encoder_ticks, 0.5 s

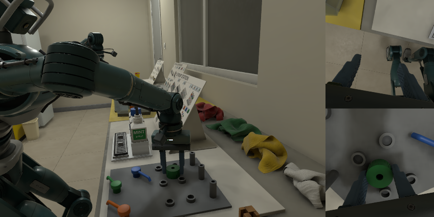R joints 103 57 -124 95 -85 67 -25, 469 -343 37, 0 -1 -100, -87 50 -1, 42. L joints 104 70 -79 124 -73 106 -134, 344 286 252, 1 0 -100, -18 -98 0, 65. Torso joints 320. Base. Camera 241 -903 392, 33 91 -26, 93 -36 -5
3214,2698,639,3127,1075,2807,1762,42,3227,2848,1147,3455,1220,3259,526,65,320,0,0,2048

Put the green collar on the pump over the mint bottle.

3244,2708,654,3144,1084,2844,1708,36,3227,2848,1146,3455,1220,3259,526,65,320,0,0,2048
